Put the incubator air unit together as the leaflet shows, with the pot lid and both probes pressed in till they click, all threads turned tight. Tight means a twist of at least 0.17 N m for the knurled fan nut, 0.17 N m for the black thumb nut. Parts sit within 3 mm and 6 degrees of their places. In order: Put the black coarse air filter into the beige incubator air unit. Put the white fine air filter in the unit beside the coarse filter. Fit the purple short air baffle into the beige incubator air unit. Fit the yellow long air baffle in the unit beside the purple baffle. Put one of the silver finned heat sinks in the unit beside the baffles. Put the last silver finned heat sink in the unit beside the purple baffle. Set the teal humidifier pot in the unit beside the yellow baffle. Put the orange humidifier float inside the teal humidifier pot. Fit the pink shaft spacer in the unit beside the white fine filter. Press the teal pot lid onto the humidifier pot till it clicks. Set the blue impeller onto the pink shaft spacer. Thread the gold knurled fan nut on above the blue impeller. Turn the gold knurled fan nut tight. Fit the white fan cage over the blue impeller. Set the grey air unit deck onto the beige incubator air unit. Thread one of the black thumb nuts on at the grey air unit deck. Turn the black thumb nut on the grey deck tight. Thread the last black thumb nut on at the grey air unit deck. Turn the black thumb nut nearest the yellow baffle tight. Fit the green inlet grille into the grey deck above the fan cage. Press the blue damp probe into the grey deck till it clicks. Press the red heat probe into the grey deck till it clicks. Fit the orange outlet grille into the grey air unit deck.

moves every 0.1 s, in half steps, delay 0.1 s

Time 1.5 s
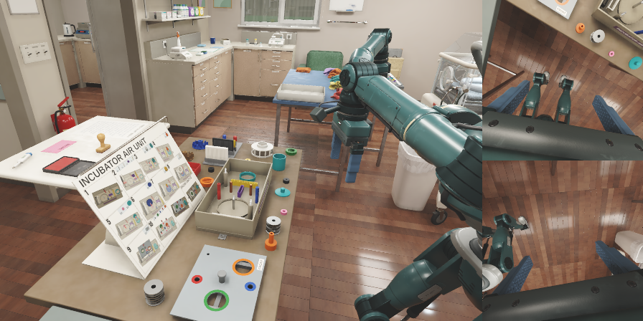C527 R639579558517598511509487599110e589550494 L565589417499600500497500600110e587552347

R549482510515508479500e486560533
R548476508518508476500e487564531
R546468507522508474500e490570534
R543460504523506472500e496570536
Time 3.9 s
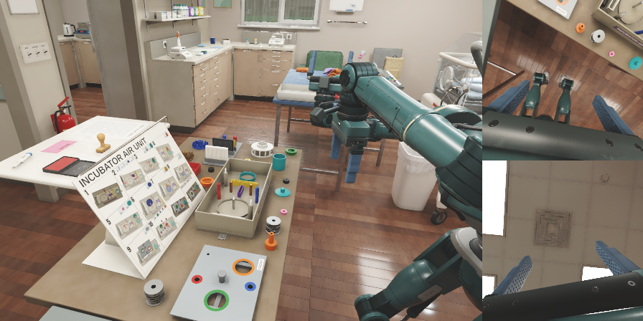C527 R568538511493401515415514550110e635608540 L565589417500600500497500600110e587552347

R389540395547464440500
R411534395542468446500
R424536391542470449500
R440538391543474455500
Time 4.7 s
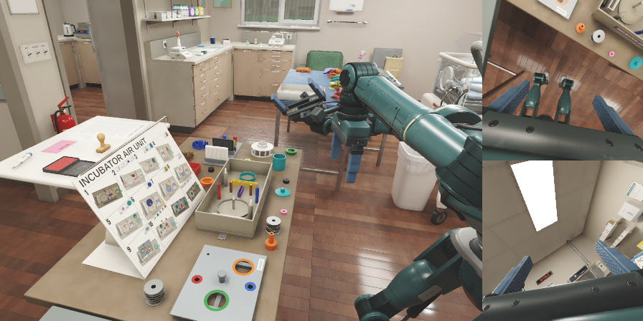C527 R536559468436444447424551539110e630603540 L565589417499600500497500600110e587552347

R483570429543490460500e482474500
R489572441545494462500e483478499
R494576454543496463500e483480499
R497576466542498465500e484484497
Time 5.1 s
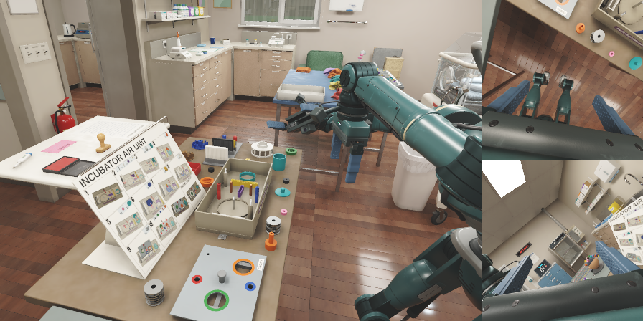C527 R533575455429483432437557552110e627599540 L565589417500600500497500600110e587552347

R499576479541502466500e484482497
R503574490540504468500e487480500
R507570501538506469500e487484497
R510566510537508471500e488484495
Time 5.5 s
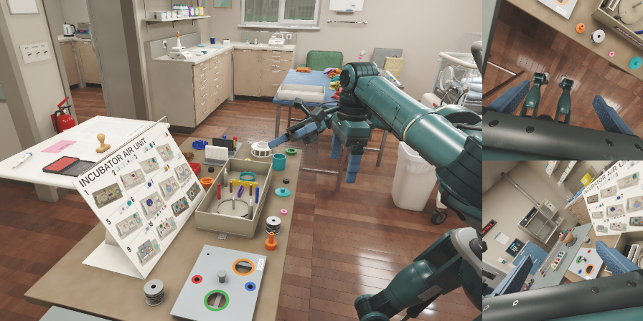C527 R533591451428520433451554569110e624596539 L565589417500600500497500600110e587552347

R510560519536510472500e488484495
R512554526536510475500e488482495
R513550531535512477500e490486497
R513542534531512479500e491484498
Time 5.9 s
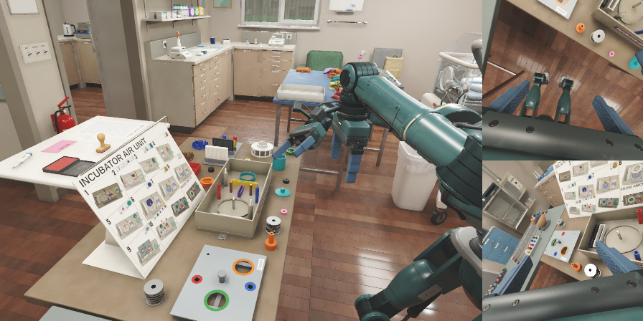C527 R536603456431549447465541584110e622592539 L565589417500600500497500600110e587552347

R515536538529514480500e493482499
R517530540528514482500
R515524538527514483500
R515520538524512486500
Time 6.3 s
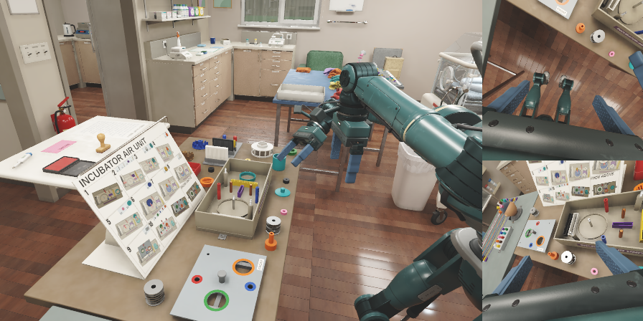C527 R539610464435568467479526594110e621590538 L565589417500600500497500600110e587552347

R513516537523512488500e494486498
R513512534522512489500e494484498
R513510531518512491500
R513508529515510492500
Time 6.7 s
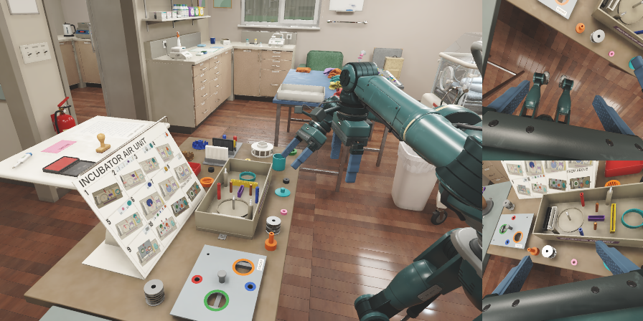C527 R542613471439577484489512599110e620587538 L565588417500600500497500600110e587552347

R511506527514508493500
R509502520512506495500
R507502516509506495500
R505500512507506498500
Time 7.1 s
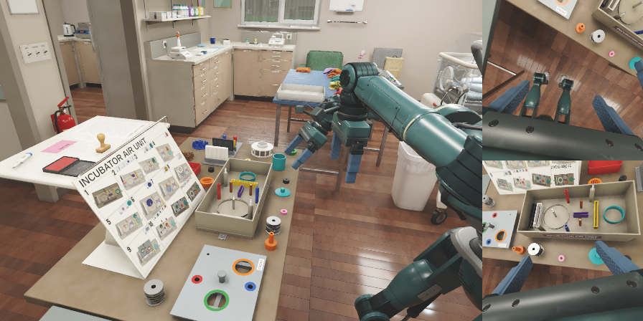C527 R544614477442581495495503600110e620586538 L565589417500600500497500600110e587552347

R502500510504504498500
R503500505
hold
hold
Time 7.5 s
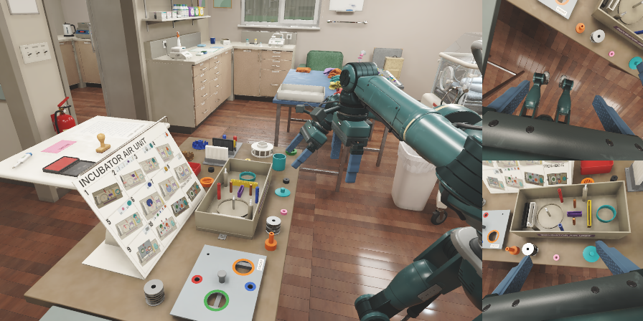C527 R545614478443582498497500600110e620586538 L565589417500600500497500600110e587552347

R516472500501500496460e496484499 L500494469499500507460
R531438500502500488460e496472499 L500488435499500514460
R545410499500500484460e489466494 L500482406499500520460
R552400499500500482460e483462489 L500480393499500523460
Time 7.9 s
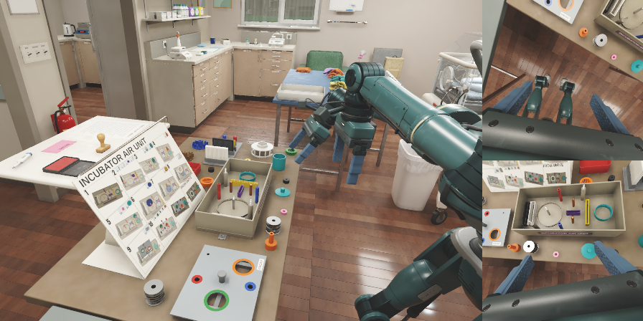C527 R549606478447585499497500600096e619582537 L565587408493600499497500600092e590551335

R556394502501500480460e479456485 L499480388501500524460
R554394501503500481460e478448482 L501478386500500526460
R548408501501500483460e486446483 L500478383498500524460
R538428501500500487464e497450487 L499478385498500524468
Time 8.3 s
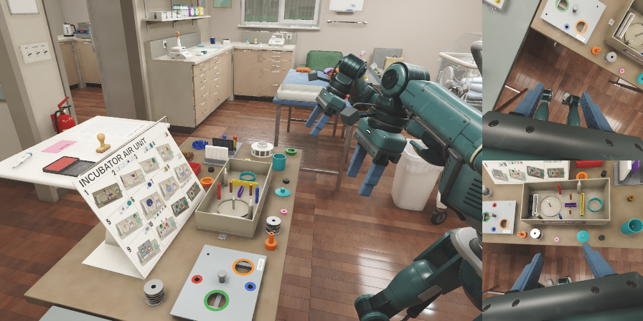C527 R560584479458591499498500600060e615571534 L564583384474597500497500600056e601552312

R520462501501500493500e501468493 L499478388498500524500
R507486501 L500480391498500524500
R500500500 L498482408499500520500
L499486429499500514500
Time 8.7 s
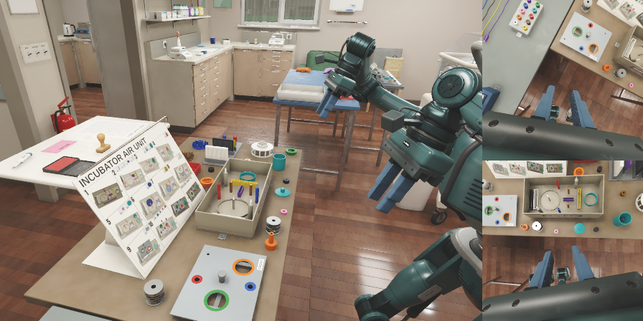C527 R564577479462593499498500600028e615567533 L564578361458591499497500600028e615558295

L499492460498500509500
L500496484
hold
hold
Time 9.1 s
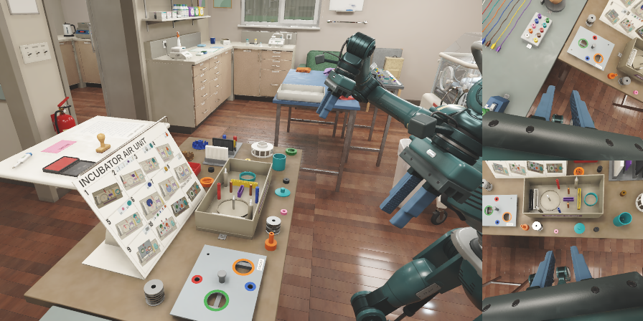C527 R564577479462593499498500600028e615567533 L564576354453588499497500600028e619560292

hold
B503497499
B507493498
B513487496
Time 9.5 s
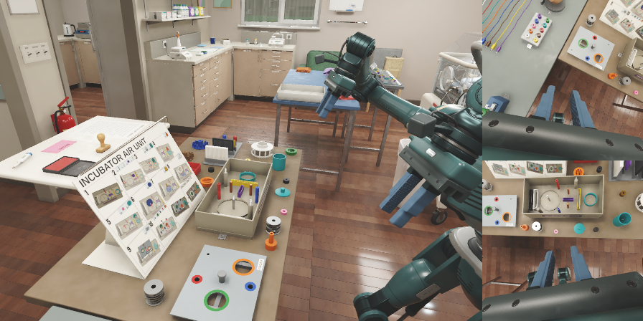C527 R563577480462593500498500600028e614567535 L563576355453588499498500600028e617560293

B518482495
B523477494
B527473493
B530469491
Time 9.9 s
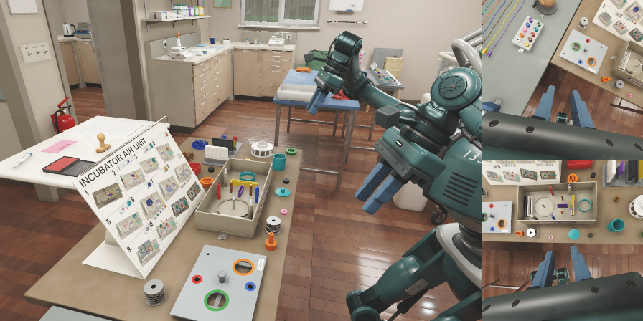C527 R555577491462593500500500600028e607567544 L553576366453588500499500600028e606560303

B533466490
B535464490
B537462490
B538461489
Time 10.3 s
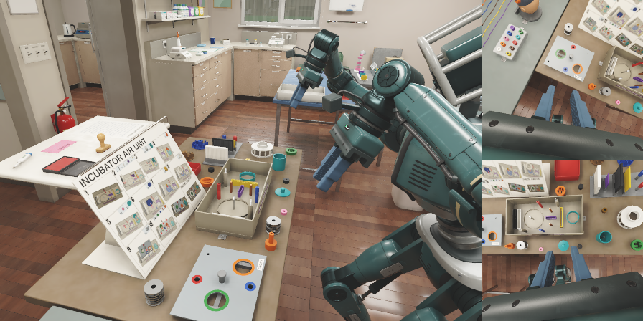C527 R543577509462593501502500600028e596567560 L537576384453588501502500600028e588560319

B538461489
B536463489
B534465490
B532467491
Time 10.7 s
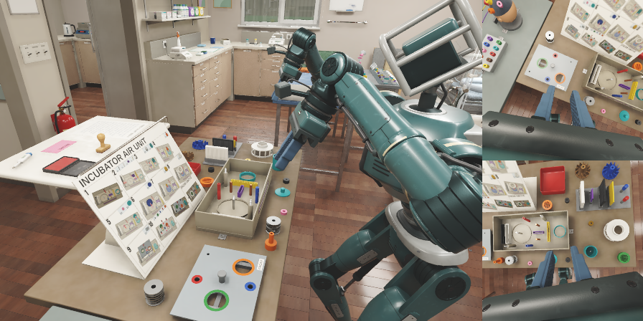C527 R530577528462593502506500600028e585567578 L520576404453588502505500600028e569560337

L500500500 B530470492
B526473493
B522478494
B517483495
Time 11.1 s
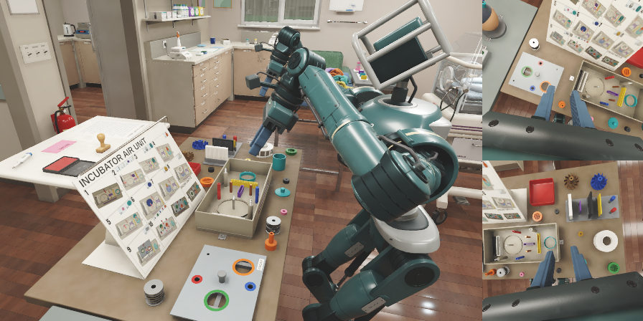C527 R521577543463593503508500600028e577567591 L508577418453588503507500600028e556560351

B512488496
B506493498
hold
hold
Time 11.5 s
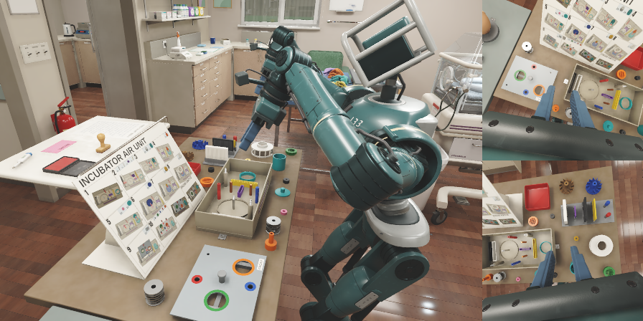C527 R518577547463593503508500600028e575567595 L505576423453588504508500600028e552560355

hold
hold
hold
R483514514499502494495e506496502 L512514476499506492532
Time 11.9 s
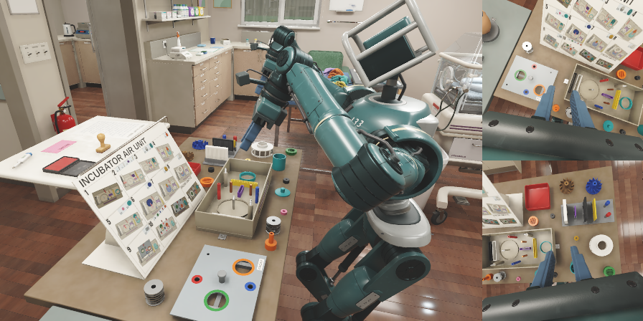C527 R519577547463593503508500600028e575567595 L505576423453588504508500600028e552560355

R467532530499504489500e504498501 L524530449498512483500
R453556541500506484500 L532554427498516477500
R446574549498506483500 L538572420495518475500
R444586549497506482500 L539582418493518474500
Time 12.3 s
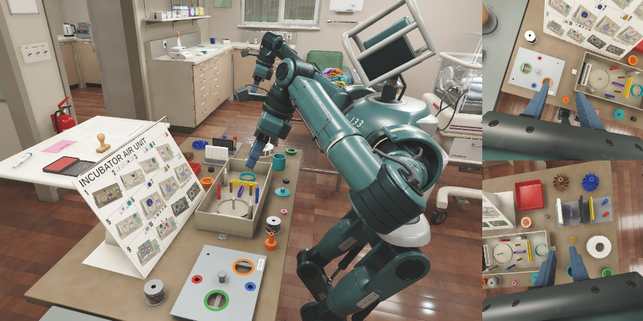C527 R510588554473596504512500599023e575570596 L511587409467594506519500598056e561568346

R445588551498508483500 L539584418493518474500
R445588548498506483500 L539586418493518474500
R446586546498506483500 L536586418492518475500
R447588545498506483500 L535588420491518477500
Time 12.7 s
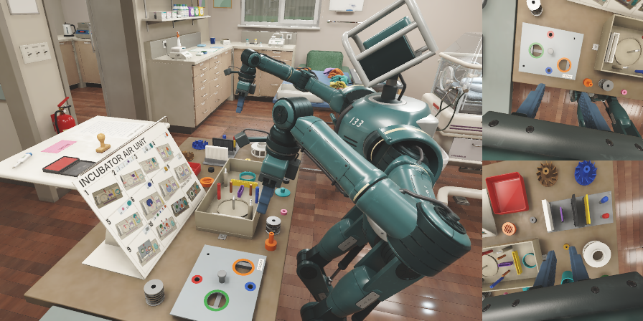C527 R499606565486599503516500599023e570576594 L519605392485599505532500595060e575578338

R449590546497506485500e466516482 L533588426492516478500
R450592544497506485500 L528576441494512482500
R451588540497506485500 L520560457495508488500
R462576531499504489500 L511534478495504493500
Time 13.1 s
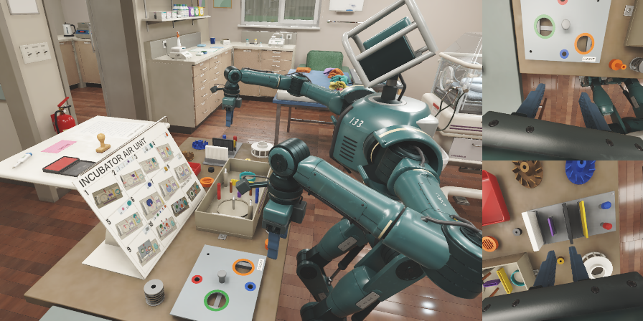C527 R489625574498600501521500598023e562580589 L524621379499600501540500591060e585583336

R471560523498504493500
R485532511500502497500
R495512503
hold
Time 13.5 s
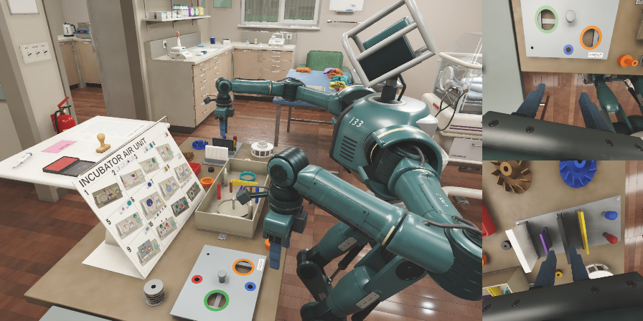C527 R485633577502600500522499598023e558583586 L525623378500600500541501591060e586583336

hold
hold
R495518506
R491538514
R494548511
